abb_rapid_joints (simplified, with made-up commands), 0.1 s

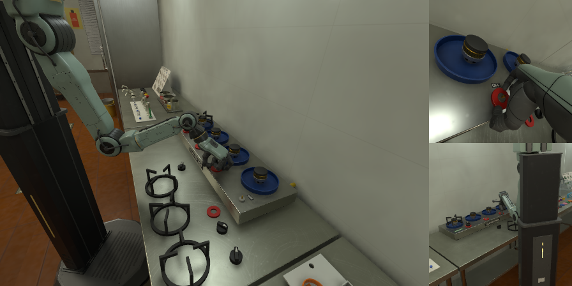R joints -9 12 103 -11 -80 17, 642 66 73, 0 0 -100, 99 -17 0, 28, tips 21 24 129, 23 88 130, 8 54 76, -13 51 68. Torso joints 720. Base. Camera 689 -642 603, -8 87 -48, 99 11 4
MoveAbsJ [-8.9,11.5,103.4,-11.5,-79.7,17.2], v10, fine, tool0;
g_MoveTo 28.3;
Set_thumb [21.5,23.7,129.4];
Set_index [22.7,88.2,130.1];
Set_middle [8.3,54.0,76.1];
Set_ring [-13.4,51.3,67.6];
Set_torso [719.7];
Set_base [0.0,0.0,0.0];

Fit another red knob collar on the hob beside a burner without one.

MoveAbsJ [-8.9,11.6,103.4,-11.5,-79.8,17.2], v10, fine, tool0;
g_MoveTo 12.9;
Set_thumb [22.5,28.7,128.4];
Set_index [22.7,83.2,129.1];
Set_middle [8.3,53.4,76.8];
Set_ring [-13.4,50.5,68.1];
Set_base [-0.1,0.0,0.0];
